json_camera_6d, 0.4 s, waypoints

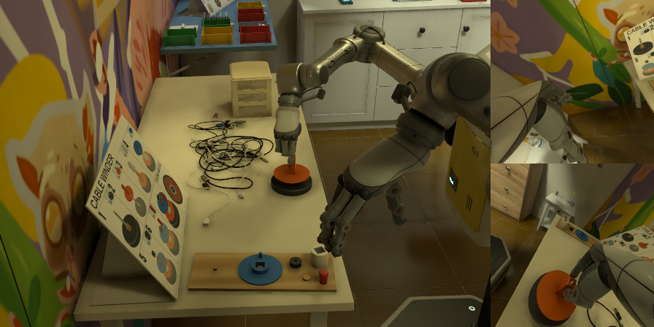R 130 -13 1500, 4 88 48, -25 47 -85, 6, tips 16 34 134, 19 64 136, 7 49 67, -11 47 60. L 171 91 767, 3 86 51, 90 -24 36, 104, tips 9 10 133, 25 -112 135, 6 -113 135, -11 -113 131. Base. Camera 838, -3 -86 -50
{"right": {"position": [0.130, -0.013, 1.500], "rotation": [0.969, 0.087, -0.232, -0.246, 0.473, -0.846], "gripper": 0.006, "thumb": [0.016, 0.034, 0.134], "index": [0.019, 0.064, 0.136], "middle": [0.007, 0.049, 0.067], "ring": [-0.011, 0.047, 0.060]}, "left": {"position": [0.171, 0.091, 0.767], "rotation": [-0.430, -0.446, 0.785, 0.903, -0.240, 0.358], "gripper": 0.104, "thumb": [0.009, 0.010, 0.133], "index": [0.025, -0.112, 0.135], "middle": [0.006, -0.113, 0.135], "ring": [-0.011, -0.113, 0.131]}, "base": [0.000, 0.000, 0.000]}

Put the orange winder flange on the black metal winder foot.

{"right": {"position": [0.130, -0.005, 1.506], "rotation": [0.969, 0.088, -0.233, -0.246, 0.473, -0.846], "gripper": 0.000, "thumb": [0.018, 0.055, 0.127], "index": [0.020, 0.044, 0.128], "middle": [0.007, 0.049, 0.067], "ring": [-0.011, 0.047, 0.060]}, "left": {"position": [0.171, 0.091, 0.767], "rotation": [-0.428, -0.447, 0.785, 0.903, -0.239, 0.356], "gripper": 0.104, "thumb": [0.009, 0.010, 0.133], "index": [0.025, -0.112, 0.135], "middle": [0.006, -0.113, 0.135], "ring": [-0.011, -0.113, 0.131]}, "base": [0.000, 0.000, 0.000]}
